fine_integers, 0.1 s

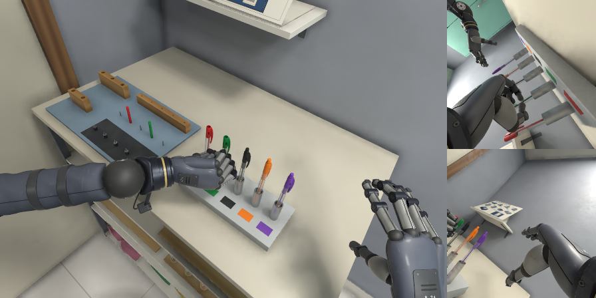R 541 -253 181, 67 61 -42, 31 28 91, 96, tips 15 -12 123, 21 106 124, 4 106 125, -13 107 122, -28 104 102. L 555 30 108, 99 7 -11, -7 100 0, 0, tips 18 -35 106, 19 -55 108, 7 -44 68, -10 -40 60, -21 -40 54. Base. Camera 214 -182 553, 58 38 -72, 61 -79 8
54118,-25315,18066,9497,21331,13580,9600,1497,-1207,12305,2110,10569,12422,395,10636,12531,-1255,10674,12161,-2816,10439,10221,55477,2986,10789,-563,16778,524,0,1793,-3495,10581,1924,-5473,10791,658,-4380,6780,-954,-4036,5988,-2111,-4020,5426,0,0,0

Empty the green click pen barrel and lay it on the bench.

54147,-25302,18053,9501,21334,13579,9600,1492,-1200,12307,2112,10562,12425,393,10631,12533,-1256,10666,12164,-2816,10434,10224,55494,2977,11839,-561,16779,527,30,1786,-3730,10459,1949,-5098,10609,658,-4378,6575,-954,-4136,5832,-2090,-4110,5257,15,3,-1
